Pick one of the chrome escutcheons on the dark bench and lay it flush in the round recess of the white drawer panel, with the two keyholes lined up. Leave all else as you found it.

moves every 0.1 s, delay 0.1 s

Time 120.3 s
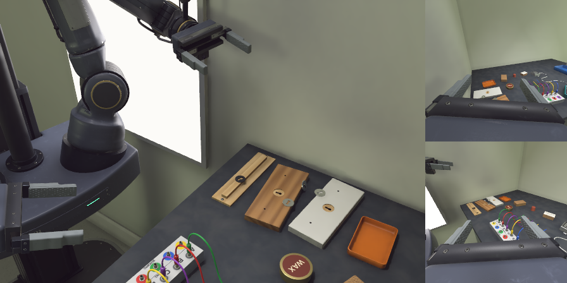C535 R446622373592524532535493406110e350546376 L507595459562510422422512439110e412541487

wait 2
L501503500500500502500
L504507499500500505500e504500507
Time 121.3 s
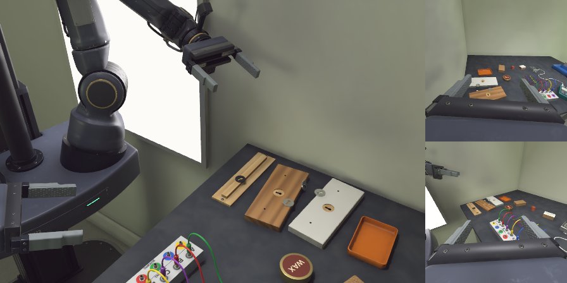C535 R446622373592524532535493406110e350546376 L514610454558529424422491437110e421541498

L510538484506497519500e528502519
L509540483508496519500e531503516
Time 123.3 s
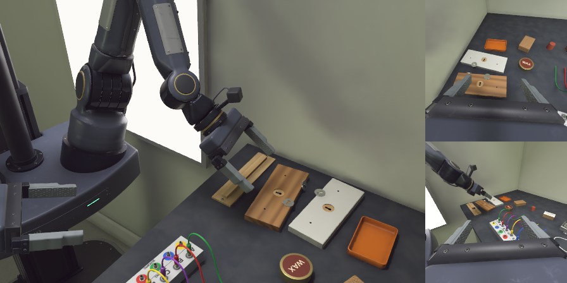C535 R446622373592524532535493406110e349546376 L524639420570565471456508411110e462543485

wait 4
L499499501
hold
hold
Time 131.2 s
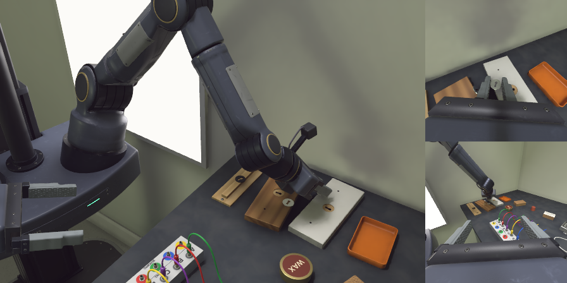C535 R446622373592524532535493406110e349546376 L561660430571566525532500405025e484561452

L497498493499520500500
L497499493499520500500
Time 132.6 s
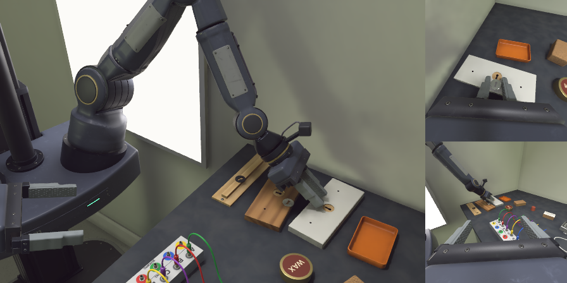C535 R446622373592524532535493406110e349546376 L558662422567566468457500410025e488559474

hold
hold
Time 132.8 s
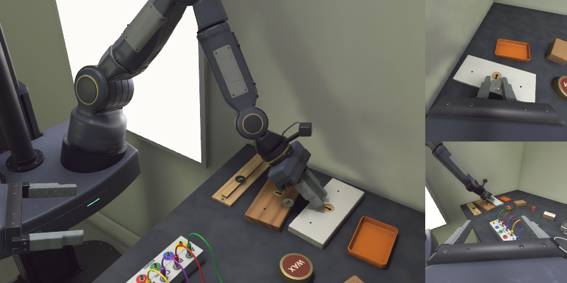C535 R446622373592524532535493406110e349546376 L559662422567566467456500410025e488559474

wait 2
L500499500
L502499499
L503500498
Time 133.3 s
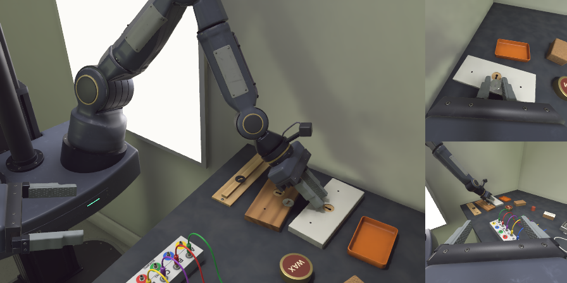C535 R446622373592524532535493406110e349546376 L559662421567566467456500410025e488559474

L504500498
L503500499
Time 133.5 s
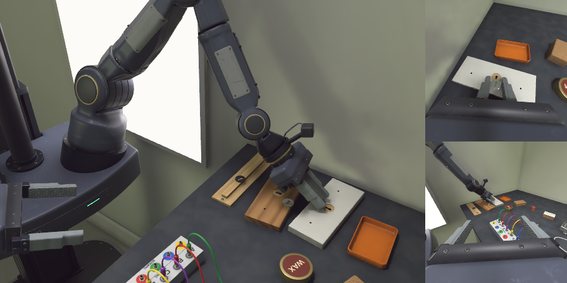C535 R446622373592524532535493406110e349546376 L560662421567566467456500410025e489559473

L504499499500501500500
L504500499
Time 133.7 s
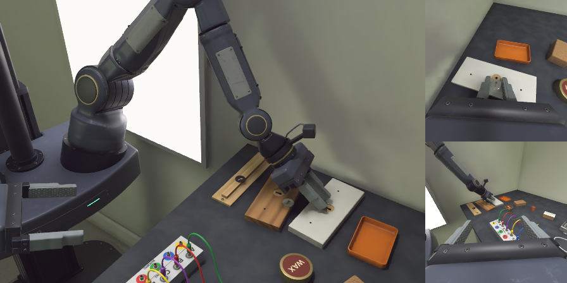C535 R446622373592524532535493406110e349546376 L561662420567566467456500410025e489560473

L504500498
L503500498
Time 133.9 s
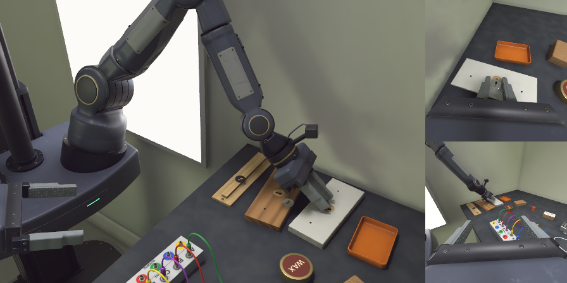C535 R446622373592524532535493406110e349546376 L562662420567567467455500411025e490560473

L503500498
L503500498
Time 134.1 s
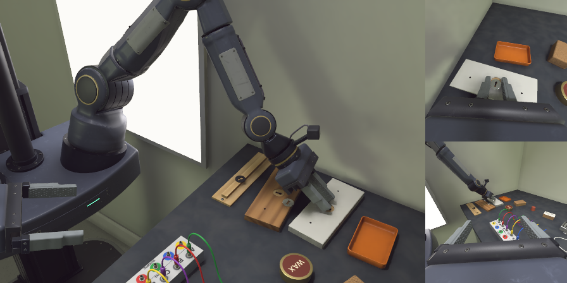C535 R446622373592524532535493406110e349546376 L563662420567567467455500411025e490561472

L502501499
L501501500
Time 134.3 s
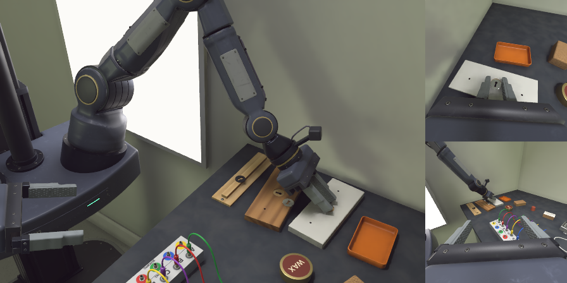C535 R446622373592524532535493406110e349546376 L563663419567567467455500411025e491561471

L501501500
hold
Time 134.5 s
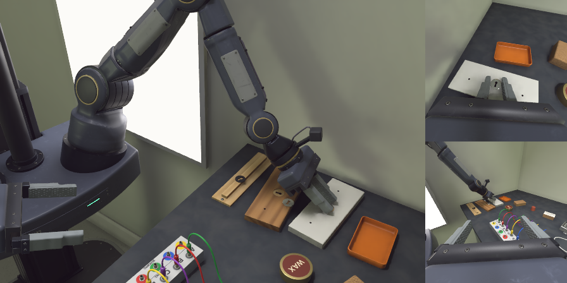C535 R446622373592524532535493406110e349546376 L564663419567566467455500411025e491561471

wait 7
L499499501500500500510
L499499501500500500505
hold
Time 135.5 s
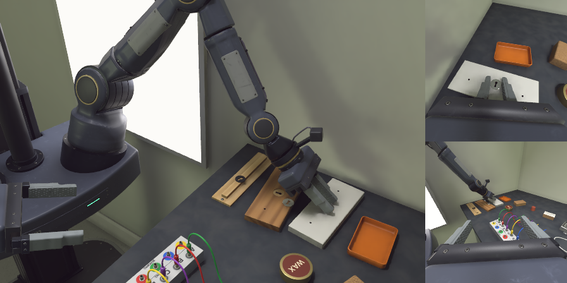C535 R446622373592524532535493406110e349546376 L564663419567566467455500411025e491561472

hold
hold
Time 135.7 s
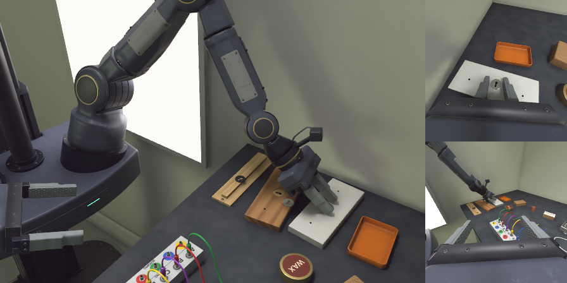C535 R446622373592524532535493406110e349546376 L564663419567566467455500411030e491561472

hold
L499499500
L499499499
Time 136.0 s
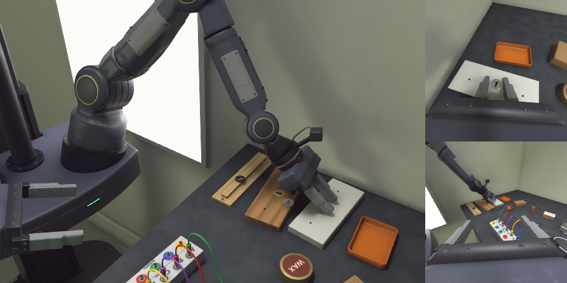C535 R446622373592524532535493406110e349546376 L564663419567566467455500411030e491561471

L499499498
hold
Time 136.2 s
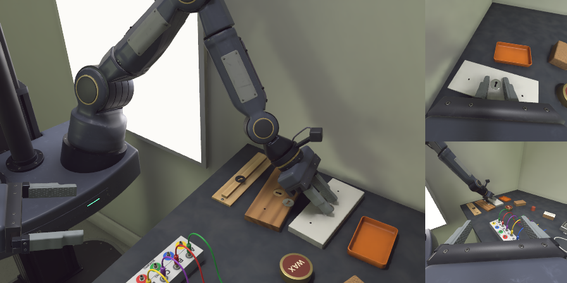C535 R446622373592524532535493406110e349546376 L563663419567566467455500411030e491561471

L498499499
hold
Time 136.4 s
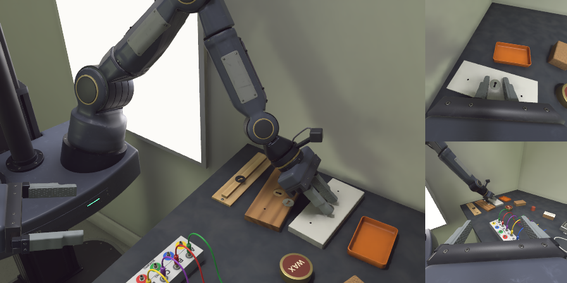C535 R446622373592524532535493406110e349546376 L563663418567566467455500411030e491561471

hold
hold
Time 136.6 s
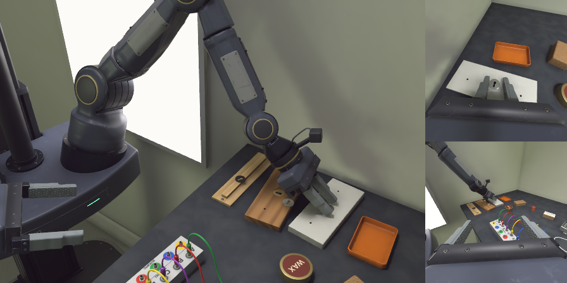C535 R446622373592524532535493406110e349546376 L563663418567566467455500411030e491561471

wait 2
L497489503500500500540
L493478506500500500540
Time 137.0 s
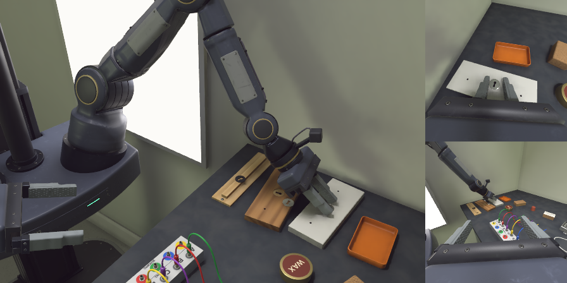C535 R446622373592524532535493406110e349546376 L563662419567567467455500410030e490560471

L485468509500500500540
L479464512500500500540
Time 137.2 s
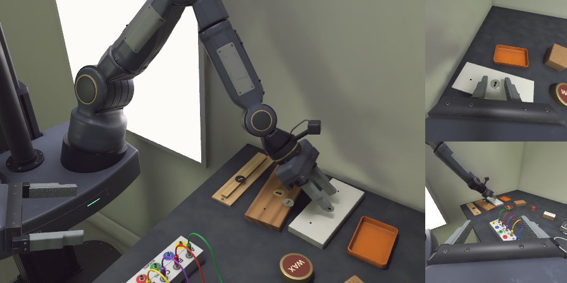C535 R446622373592524532535493406110e349546376 L560656420567566467455500410052e484556473

L477467512500500500528
L480474511
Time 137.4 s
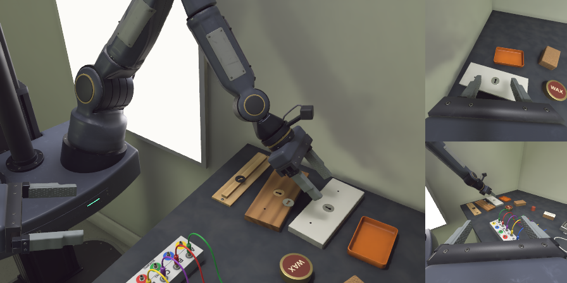C535 R446622373592524532535493406110e349546376 L555648423567566467455500411080e477550476

L486483508
L491489505
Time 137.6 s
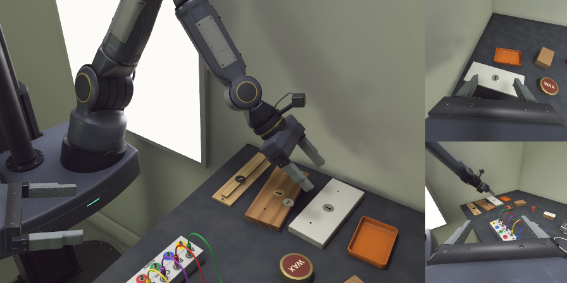C535 R446622373592524532535493406110e349546376 L552644424567566467455500410080e472548477

L495495503
L497498501
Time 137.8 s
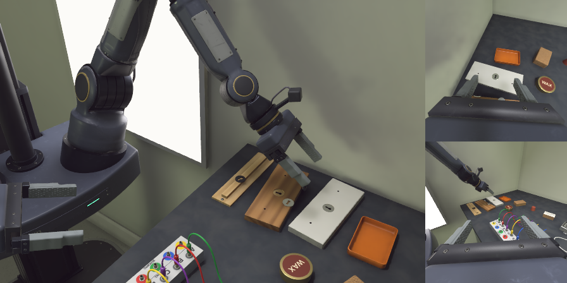C535 R446622373592524532535493406110e349546376 L551643425567566467455500411080e471547478

L499499501
hold
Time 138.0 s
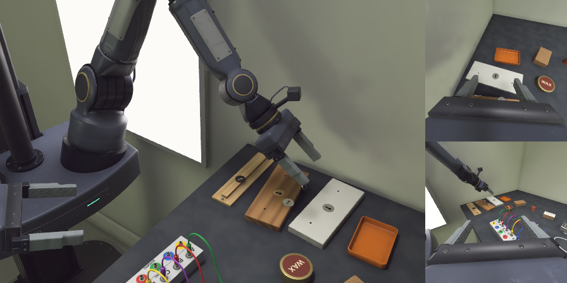C535 R446622373592524532535493406110e349546376 L551643425567567467455500410080e470547478

hold
hold
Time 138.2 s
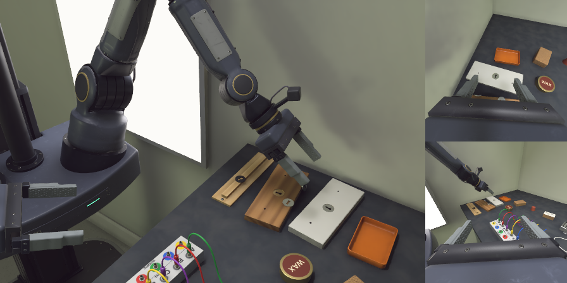C535 R446622373592524532535493406110e349546376 L551643425567567467455500410080e470547478

hold
hold
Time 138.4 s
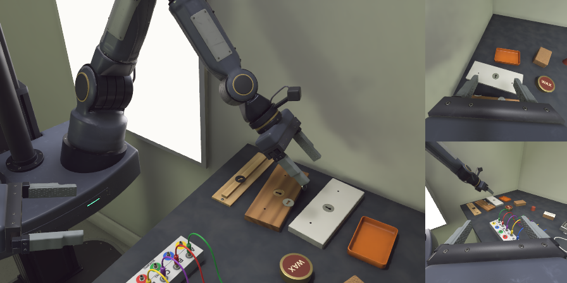C535 R446622373592524532535493406110e349546376 L551643425567567467455500410080e470547478

hold
hold
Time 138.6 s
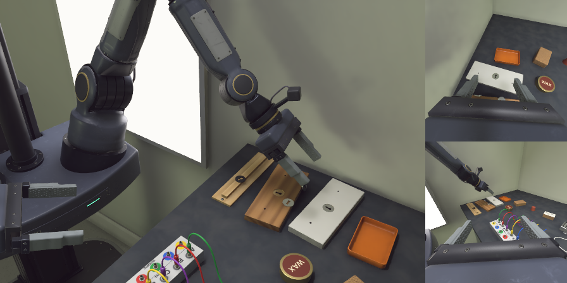C535 R446622373592524532535493406110e349546376 L551643425567567467455500410080e470547478

hold
hold
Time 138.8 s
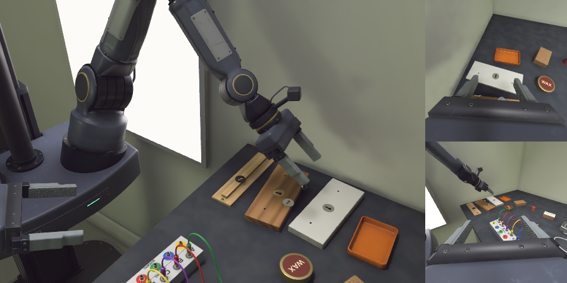C535 R446622373592524532535493406110e349546376 L551643425567567467455500410080e470547478

done
